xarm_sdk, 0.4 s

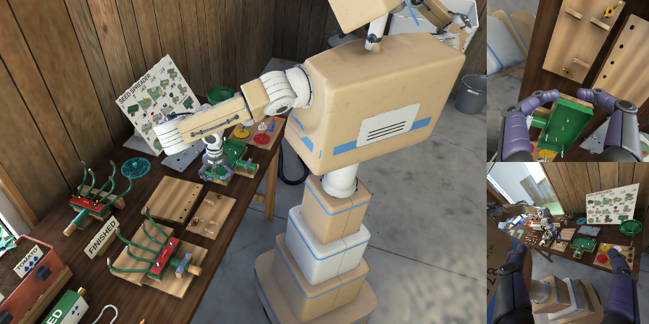R 339 -124 1351, 7 91 -40, 86 -26 -44, 126, tips 0 -74 146, 0 74 147. L 211 402 933, 0 0 -100, 34 94 0, 24, tips 0 21 130, 0 -20 131. Base. Camera -689 665 1955, 66 -27 -71, -39 -92 -1
right.set_servo_cartesian([338.9, -124.2, 1351.0, -132.8, -53.6, 32.2])
right.set_gripper_position(850)
right.move_thumb(0.0, -74.4, 146.1)
right.move_index(0.0, 73.7, 146.7)
left.set_servo_cartesian([211.1, 402.4, 932.9, -180.0, -0.1, 160.4])
left.set_gripper_position(161)
left.move_thumb(0.0, 20.8, 129.9)
left.move_index(0.0, -19.6, 130.5)
base.move(0.0, 0.0, 0.0)

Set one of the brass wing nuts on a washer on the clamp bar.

right.set_servo_cartesian([338.8, -123.8, 1351.0, -132.7, -53.6, 32.2])
right.move_index(0.0, 73.6, 146.8)
left.set_servo_cartesian([209.8, 403.8, 881.8, -180.0, 0.0, 160.3])
left.set_gripper_position(162)
left.move_thumb(0.0, 21.0, 130.0)
left.move_index(0.0, -19.1, 130.5)
base.move(0.0, 0.1, 0.0)
